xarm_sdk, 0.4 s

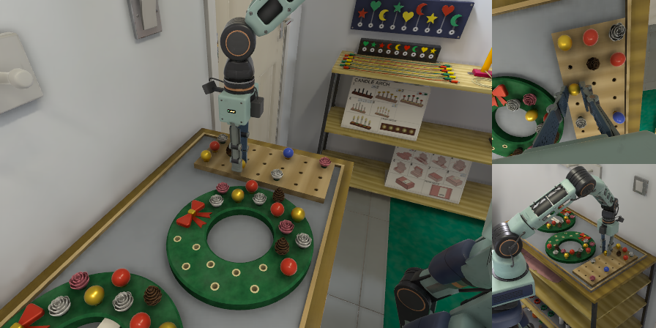R 567 160 56, 0 -1 -100, 39 -92 1, 28. Base. Camera 173 592 471, 53 -61 -59, -75 -66 1
arm.set_servo_cartesian([567.0, 160.4, 55.6, 179.7, 0.0, 23.0])
arm.set_gripper_position(173)
base.move(0.0, 0.0, 0.0)

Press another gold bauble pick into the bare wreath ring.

arm.set_servo_cartesian([566.9, 160.3, 55.8, 179.7, 0.0, 23.0])
arm.set_gripper_position(97)
base.move(0.1, 0.1, 0.0)
